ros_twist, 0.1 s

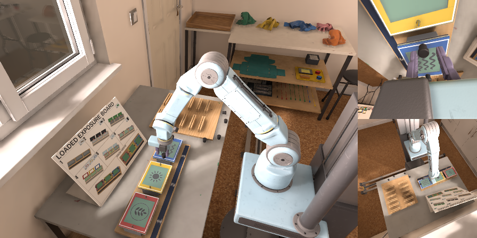R 535 9 819, 1 0 -100, 100 2 1, 35. Base. Camera 244 689 1665, 24 -72 -65, -95 -30 -1

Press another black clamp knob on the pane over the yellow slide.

twist: {linear: {x: -0.010, y: -0.014, z: 0.070}, angular: {x: 0.00, y: 0.00, z: 0.00}}
gripper: {position: 0.035}
cmd_vel: {linear: {x: 0.000, y: 0.000}, angular: {z: 0.00}}
